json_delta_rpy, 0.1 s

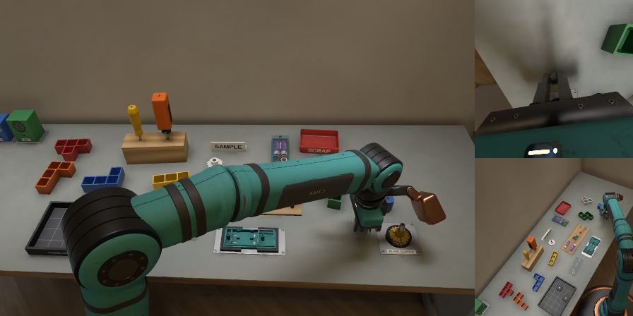R 665 209 25, 0 0 -100, 17 99 0, 16. Base. Camera 308 -332 846, 9 73 -68, 98 -17 -5

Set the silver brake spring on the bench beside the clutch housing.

{"arm": {"position": {"x": -0.3, "y": -0.1, "z": -3.4}, "grip": 0.09}}
